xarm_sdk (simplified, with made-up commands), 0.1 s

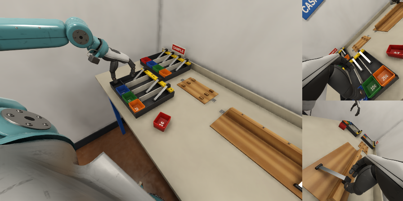R 565 -353 94, 0 0 -100, 29 96 0, 28, tips 15 25 124, 21 68 125, 4 68 125. L 422 401 184, 1 0 -100, -95 30 -1, 69, tips 16 -5 124, 21 -88 125, 4 -89 126. Base. Camera 140 47 486, 56 40 -72, 58 -81 0
right.set_servo_cartesian([564.7, -353.1, 94.0, -180.0, -0.2, 162.9])
right.set_gripper_position(250)
right.move_thumb(15.1, 24.9, 124.0)
right.move_index(21.0, 68.2, 125.2)
right.move_middle(3.9, 68.0, 125.5)
left.set_servo_cartesian([421.7, 400.5, 184.0, -179.6, 0.4, -107.7])
left.set_gripper_position(610)
left.move_thumb(15.6, -4.6, 124.4)
left.move_index(21.2, -88.1, 125.4)
left.move_middle(3.7, -89.1, 125.5)
base.move(0.0, 0.0, 0.0)

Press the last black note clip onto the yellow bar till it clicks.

right.set_servo_cartesian([564.1, -352.3, 79.0, -180.0, -0.1, 162.9])
right.set_gripper_position(191)
right.move_thumb(15.0, 27.3, 123.9)
right.move_index(21.0, 64.2, 125.2)
right.move_middle(3.8, 63.0, 125.5)
left.set_gripper_position(611)
left.move_thumb(15.6, -4.7, 124.4)
left.move_index(21.1, -87.5, 125.4)
left.move_middle(3.6, -88.8, 125.5)
